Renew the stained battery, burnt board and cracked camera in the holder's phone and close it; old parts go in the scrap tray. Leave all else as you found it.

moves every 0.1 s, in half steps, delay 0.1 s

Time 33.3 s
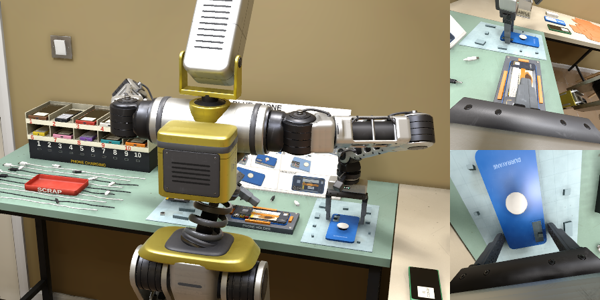C519 R593712693500600500404500528090e621622636 L528699694581550469464500407000e430626728

R498476500 L517518493
R496468499500506500500 L513522496
R492464499500516500500 L506524499
R475468498500534500500 L500526500
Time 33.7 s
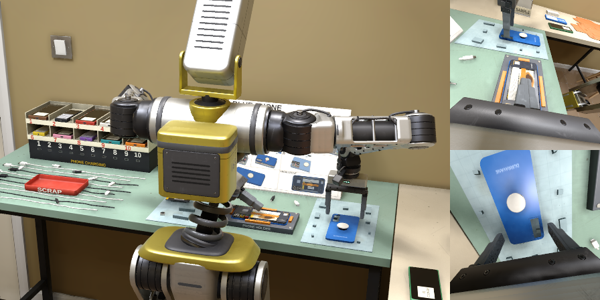C519 R592705693500600500406500533090e622621633 L531704693581550469464500407000e432632727

R457472495500550500487 L496524503
R442476492500560500500 L496520501
R434482491500566500500e495492529 L492528501
R432488492498570500500e495490539 L492530501
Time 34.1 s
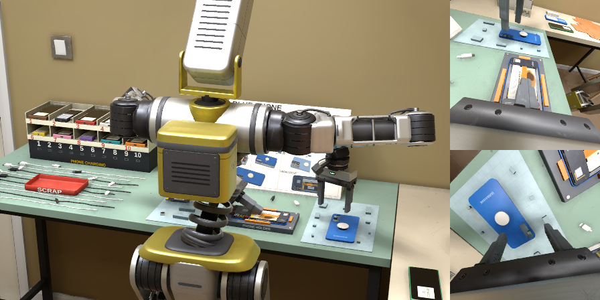C519 R580700691501600500429500570077e621620637 L531705693583547469464501407000e434633727

R430490494500572500500 L490534504
R428494494500572500500
R428496494500570502500
R430498496500570502500
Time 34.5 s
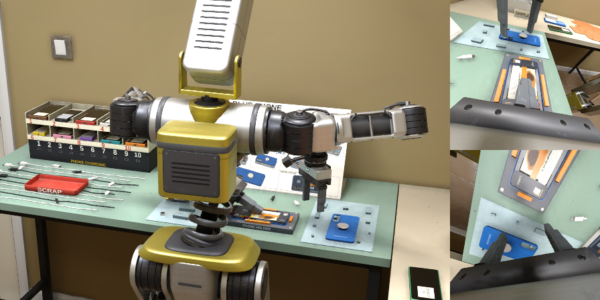C519 R564698689501600500475500597077e619620649 L531705693583545469464501407000e434633727

R430500496500568502500e478502561
R439500498500560500500
R449502499498550500500
R462504501498532502500
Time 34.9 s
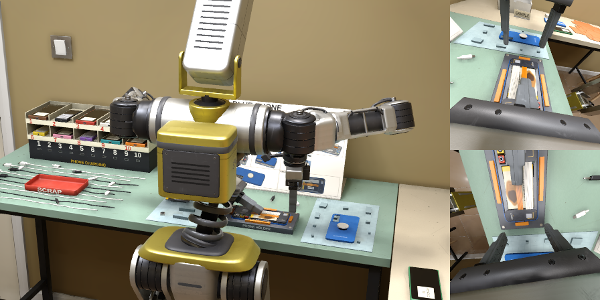C519 R550698688500600500520500598077e613621662 L531705693583545469464501407000e434633727

R474502500500516502500
R488502500
hold
R500500502500500500500
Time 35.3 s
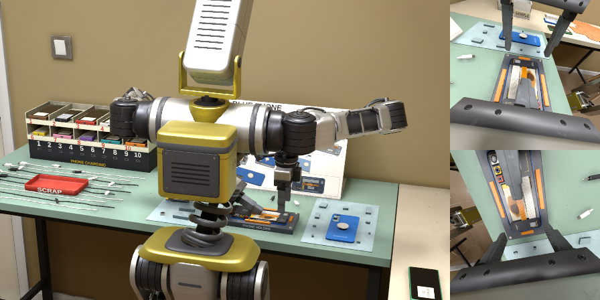C519 R547698688500600500527500596077e612622665 L531705693583545469464501407000e434633727

hold
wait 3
R503502504
hold
hold
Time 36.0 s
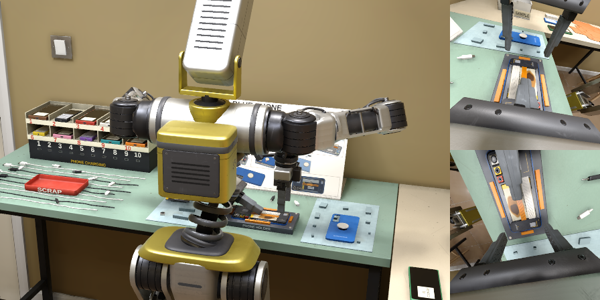C519 R547698689500600500527500596077e612622665 L531705693583545469464501407000e434633727

R502500502
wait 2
R500516502
R500530502
R500536502
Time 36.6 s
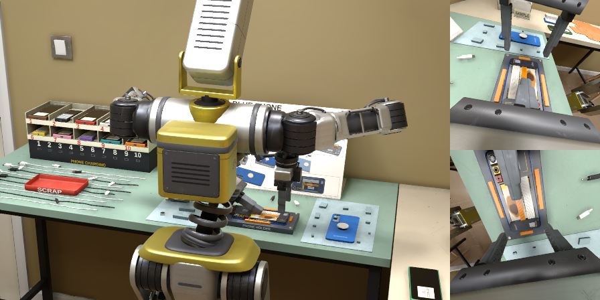C519 R547701689500600500527500596077e611624665 L531705693583545469464501407000e434633727

R498534502
R500526502
R502516500
R500510500
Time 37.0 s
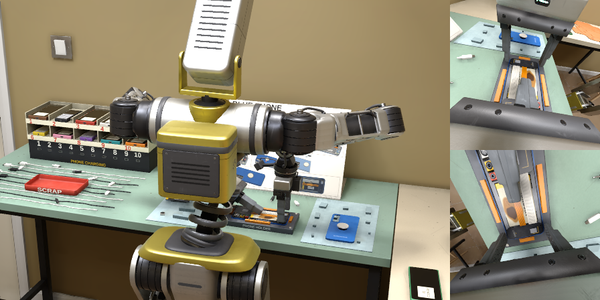C519 R547707689500600500527500596077e611627666 L531705693583545469464501407000e434633727

R500506502
hold
hold
R502502502500500500486
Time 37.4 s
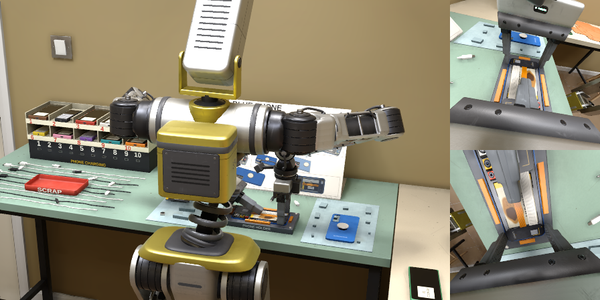C519 R547708689500600500527500596078e610627666 L531705693583545469464501407000e434633727

hold
R502504502
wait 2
R502502502
R502500502
R502496502
R502492502
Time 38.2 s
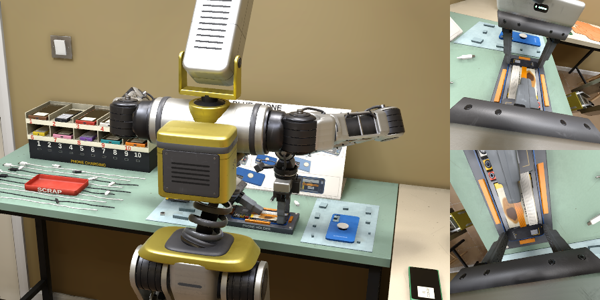C519 R547708689500600500527500596073e611627666 L531705693583545469464501407000e434633727

R502484502
R500480502
R500482500
R500480502e498482502
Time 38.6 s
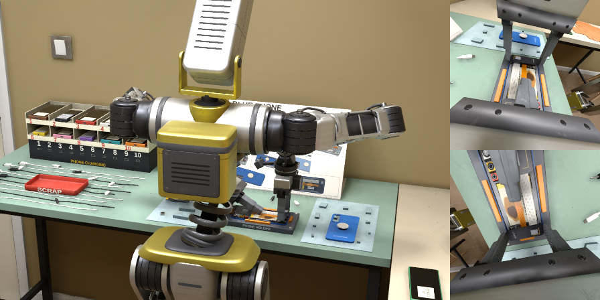C519 R547704689500600500527500596073e611625666 L531705693583545469464501407000e434633727

R500486502e498486502
hold
R502502500
hold
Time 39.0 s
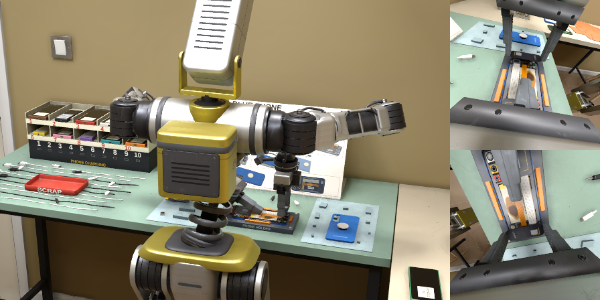C519 R547702689500600500527500596073e611623666 L531705693583545469464501407000e434633727

R503500504 L490530502
R515494516 L490510502
R529490529 L492486503502500512500
R548492542 L496474503504504511500
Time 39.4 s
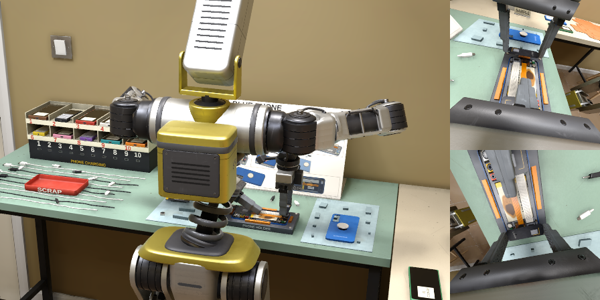C519 R550701692500600500527500596073e612622664 L530704693581549469464500407000e432631727

R562496554 L494472503507508515500
R570500563 L489484506511518529500e591368500
R570504563 L483492509517526538500e640336476
R558504551 L482496513521526537500e617370460
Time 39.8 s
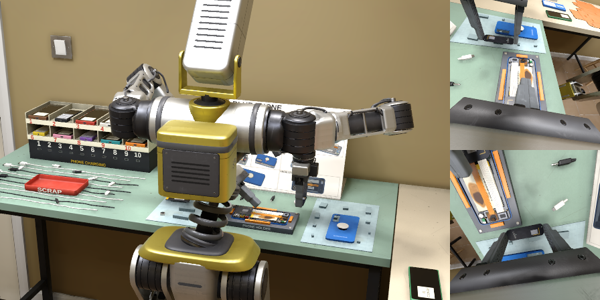C519 R565700705500600499527501596073e615621659 L528700695566566464452500412000e450605726

R543502539 L481498509520522531500e569424464
R536500534 L483498509517520528500e547450469
R539506536 L487498508517520528540e547456468
R548520544 L493500505514514520540e538468473
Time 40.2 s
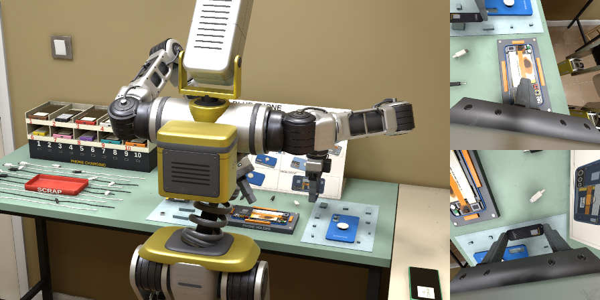C519 R576701714500600500527500596073e615621659 L524699697542585467437500422027e463591718

R548526542 L496502503506504509540e514488489
R526518524 L498502500500500502532
R507506507
L500500498
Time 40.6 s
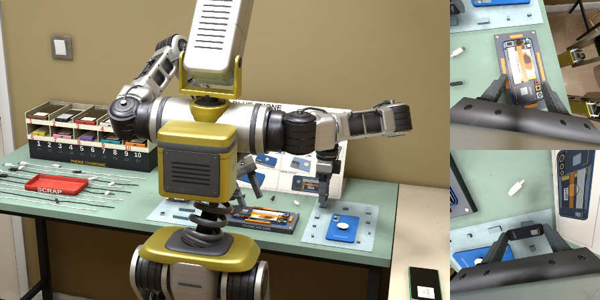C519 R581704719500600500527500596073e614622661 L524699697540586468436500423072e465590717

hold
hold
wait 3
R498500498
hold
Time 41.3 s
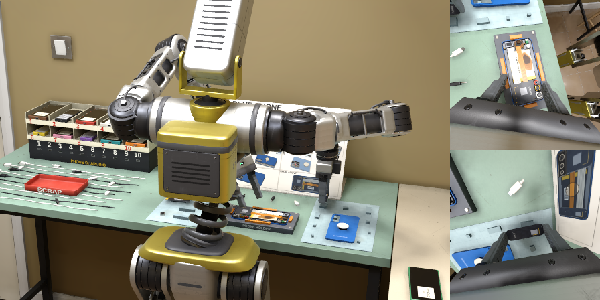C519 R581704719500600500527500596073e614622661 L524699697540586468437500423072e465590717

hold
R502520502500502500500
R503538504
R502534502
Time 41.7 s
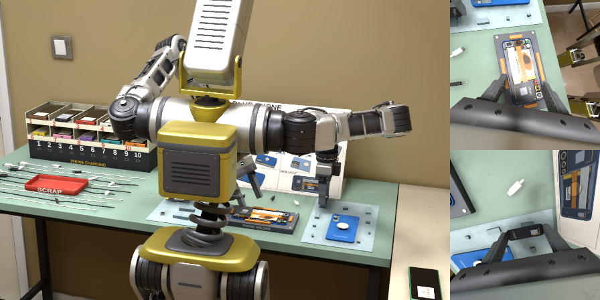C519 R581709719500600500528500596073e613624662 L524699697540586468437500423072e465590717

R502518502
R500508500
hold
R500502500
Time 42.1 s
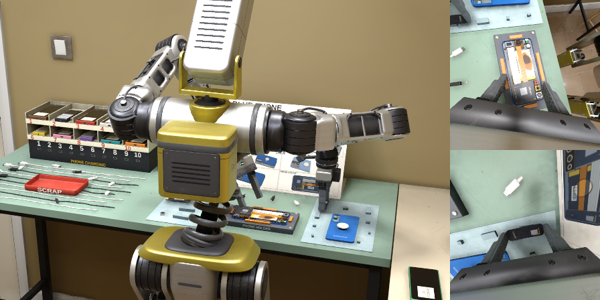C519 R581711719500600500528500596073e613625662 L524699697540586468437500423072e465590717

R500502500500500500510
R500502500500500500508
hold
R500500500
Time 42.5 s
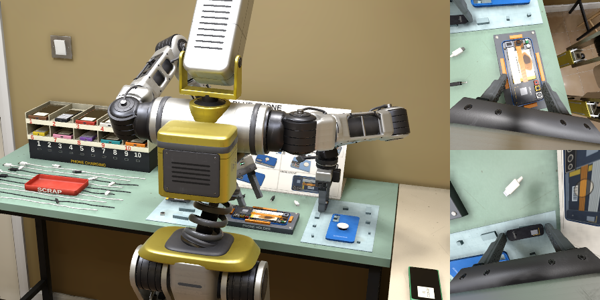C519 R581711719500600500528500596081e613626662 L524699697540586468437500423072e465590717

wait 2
L502500500502500500500
L510498500503500495500
L523496502505498491500
L536496506509498484500
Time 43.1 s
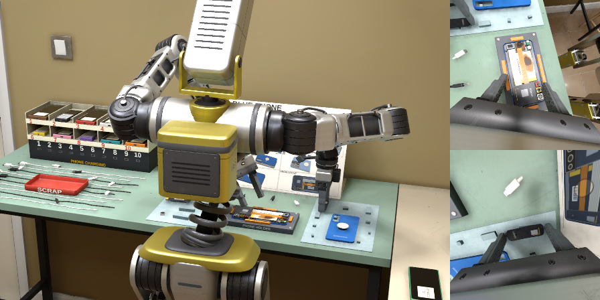C519 R581711719500600500528500596081e613626662 L527699697544585471437506422072e465591717

L549494512515496479500
L554490517519494479500
L554488521523492480500e496522511
L551488528528490483500e492528514
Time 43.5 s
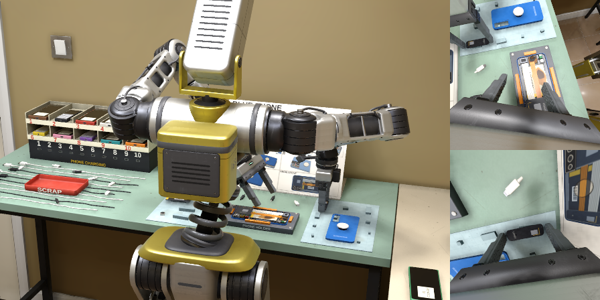C519 R581711719500600500528500596081e613625662 L538697700557580483443525422072e463595720

L538490534531490491500e487534517
L522494535533490500500e483538517
L503500532530490511500e483542517
L486506527526494522500e484542515
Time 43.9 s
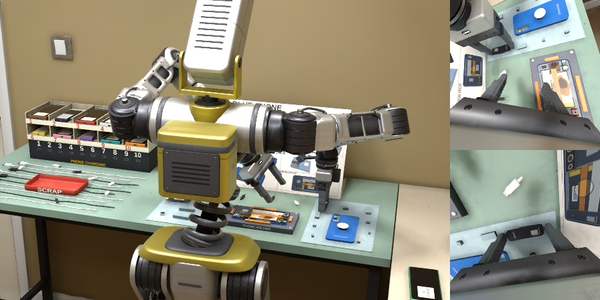C519 R581711719500600500528500596081e613626662 L543695708557582507449543425072e461603723

L469510518520500531500e484542513
L454512506513504538500e484540511
L446510493507510541500e482540511
L440508484501516542500e483538509
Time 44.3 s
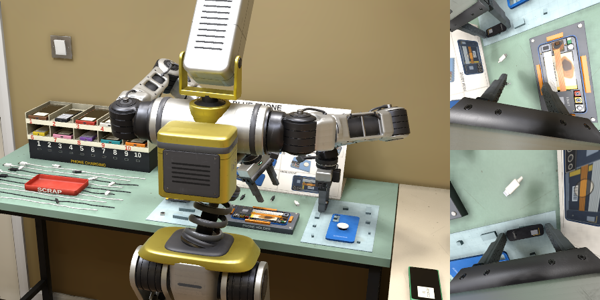C519 R581711719500600500528500596081e613626662 L534698709534593515436534432072e457612726

L439504476495520539500e485534507
L443500473490522536500e487530504
L451496474487522531500e492524501
Re498498502 L459494477488520524500e494518499
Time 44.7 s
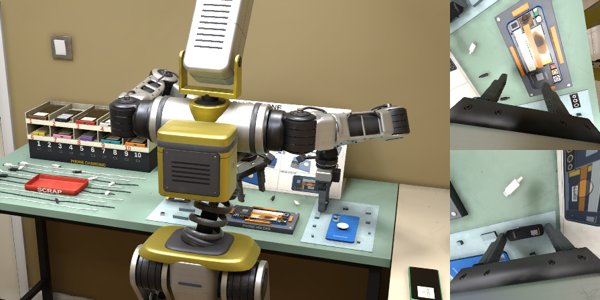C519 R581712719500600500528500596081e613626662 L521698704509599505419510442072e454619727

L471492483491514518500e496512501
L482496489494508511500e498508500
L493500495
hold
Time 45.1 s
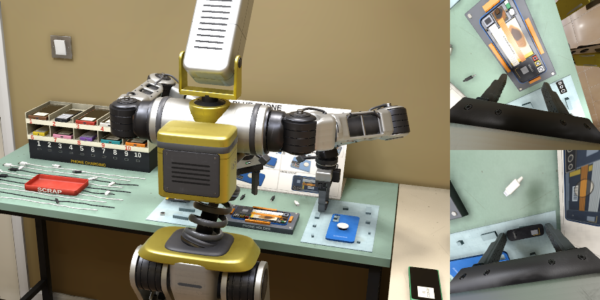C519 R581711719500600500528500596081e613625662 L517697701500600500415500448072e453621727

hold
R500490500
R498480498500500502500
R487466494502498512500
R472458489506494525460
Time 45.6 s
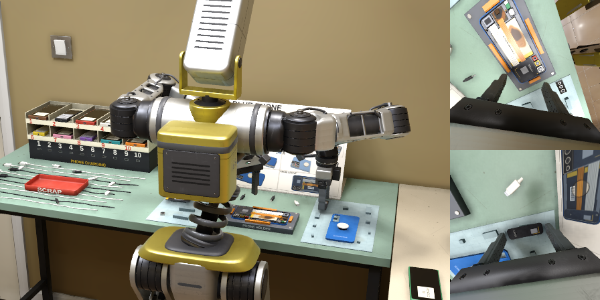C519 R580707718496600501527500596081e614624660 L517697701500600500415500448072e453621727

R445466477510492535460
R421480463509492541460
R410488459508490545460
R408492459508490547467
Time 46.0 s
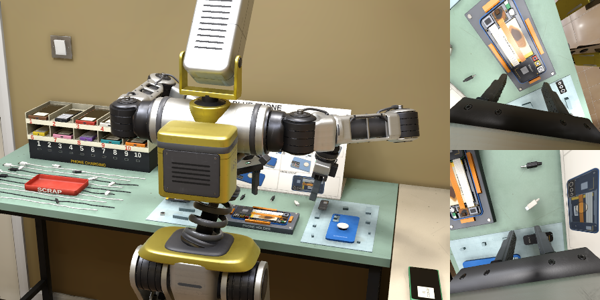C519 R567702713471595506522500598018e618625650 L517697701500600500415500448072e453621727

R407494457508490547500
R407492457508490545500
R408492459506490546500e502522486
R410494459504490546500
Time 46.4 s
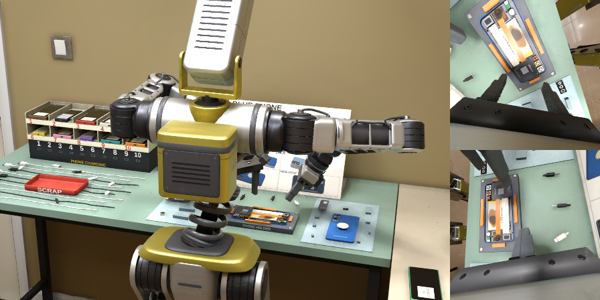C519 R546700704439579508514500599000e619631645 L517696701500600500415500448072e453621727

R416500462504492544500
R427510466503492538500
R454522478502494524500
R480530491502498510500
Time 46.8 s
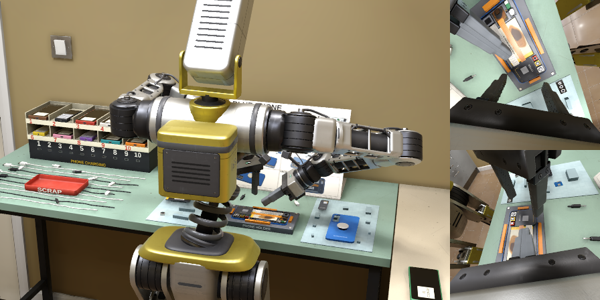C519 R528702696417556505507501600000e617640645 L517697701500600500415500448072e453621727

R495530497
R502526498
R504520499500500500500
R508528497
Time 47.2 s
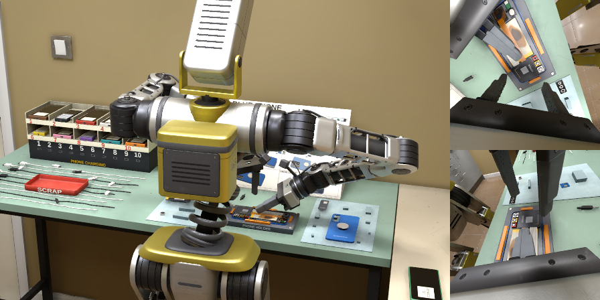C519 R527705695416554506507500600000e616643645 L517696701500600500415500448072e453621727

R508530497
R507534495
hold
hold
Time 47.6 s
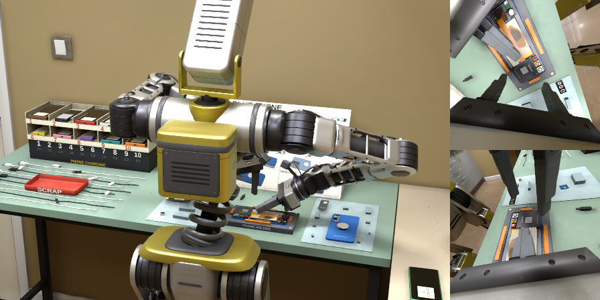C519 R527705696414551506507499600000e616643644 L517697701500600500415500448072e453621727

L502518502500502500500
L502536502
L502544502
L502542502
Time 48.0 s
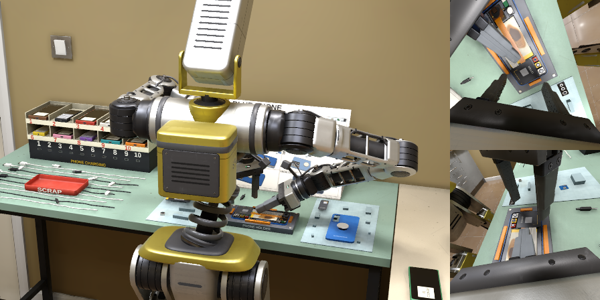C519 R527705696414551506507499600000e616644644 L517702701500600500414500449072e454625727

L500532502
L500518502
L502508502
L502504502
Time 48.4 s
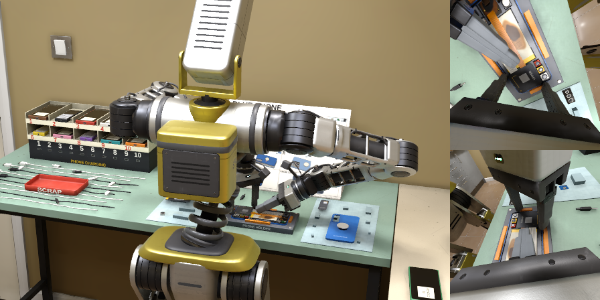C519 R527705696414551506507499600000e616644644 L517708701500600500414500449072e455627726

hold
L500504502500500500484
hold
hold
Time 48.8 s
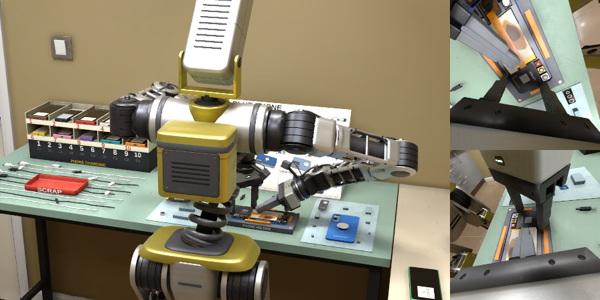C519 R527705696414551506507499600000e616644644 L517708701500600501414500449066e455627726

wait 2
L500502502
L500500502
L500496502
L500494502
L500490502
L500486502
L500480502
L500474502
L500482500
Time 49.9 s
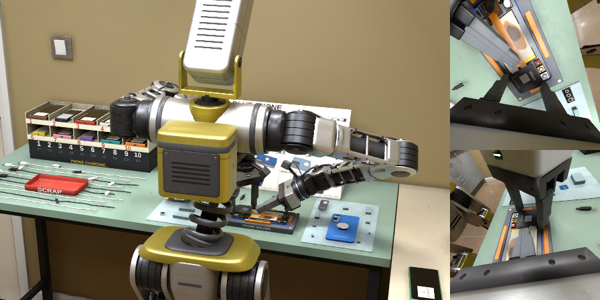C519 R527705696414551506507499600000e616643644 L517705701500600501414500449066e454625727

L502482502
hold
L500498502
hold
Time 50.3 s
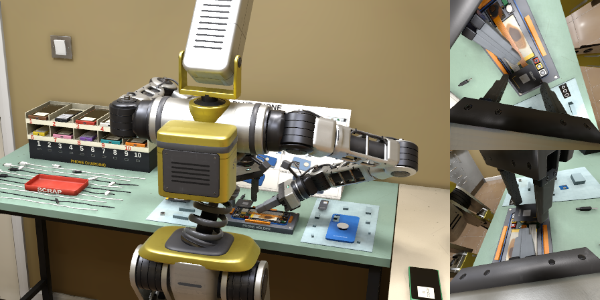C519 R527705696414551506507499600000e616643644 L517702701500600501414500449066e454624727

hold
hold
hold
L503502504
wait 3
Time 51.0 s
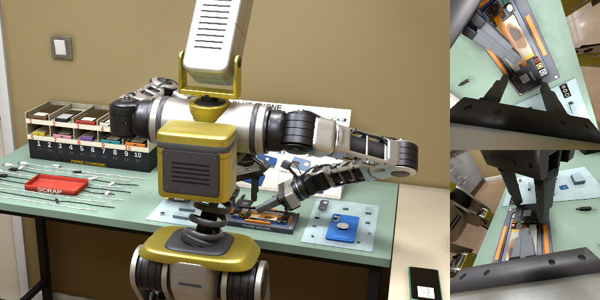C519 R527705696414551506507499600000e616643644 L517702701500600501414500449066e454624727

R505510495 L486498515498500500500
R507488495 L469494530
R502474498497494494500 L451492545
R502472502500486498500 L438496553
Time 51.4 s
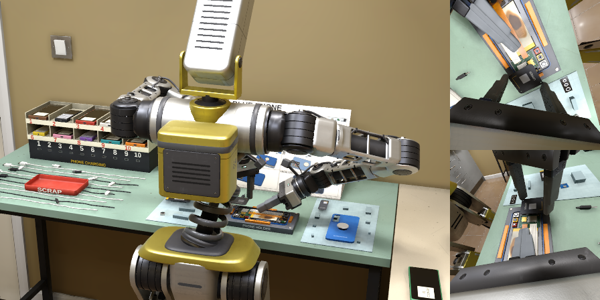C519 R528702695416554504506501600000e617641644 L511701707500600500414500449066e446623728

R507480505500470500500 L431500559
R514488508500454502500e483500554 L429506561
R518494509499444504500 L433518558
R520498511499440504500 L442530551500500500500
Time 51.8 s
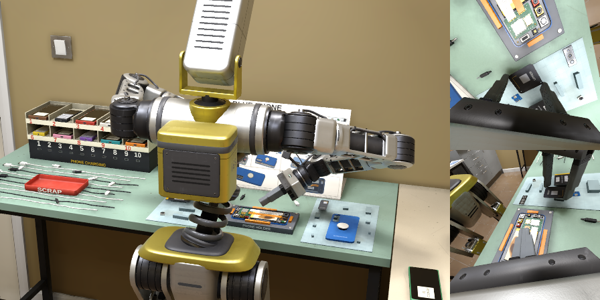C519 R531699697419552473468501595000e614641655 L494703722500600500414500449066e429622728

R518506509499446504500 L465540530
R511514506499458504500 L488542510
R506524501498476502500 L498532502
R504530499498490500500 L500518500
